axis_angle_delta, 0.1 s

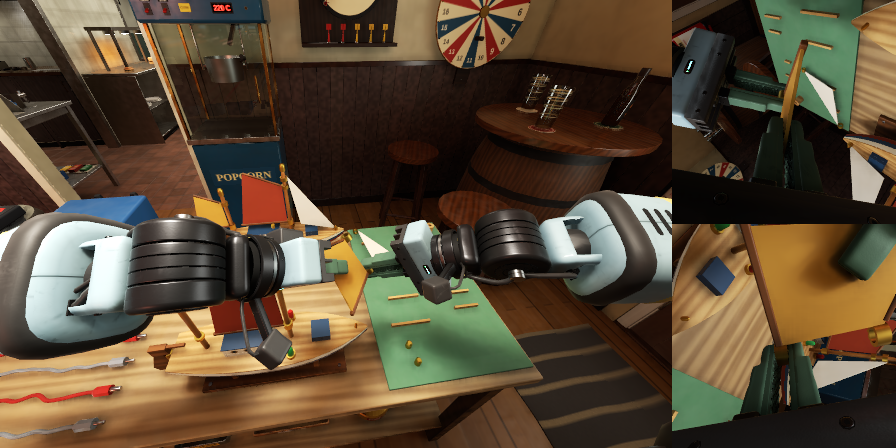R 461 -109 253, 41 71 -57, 29 50 82, 10. L 425 -45 305, 40 -70 -59, 40 71 -58, 4. Base. Head -8 39. Camera 189 -11 585, 77 -10 -63, -13 -99 0

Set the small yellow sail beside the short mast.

right gripper: 0.7
left position: 0.0 0.0 0.0; rotation: -0.18 -0.55 0.82 0.1; gripper: 0.1
head: 0.1 -0.1
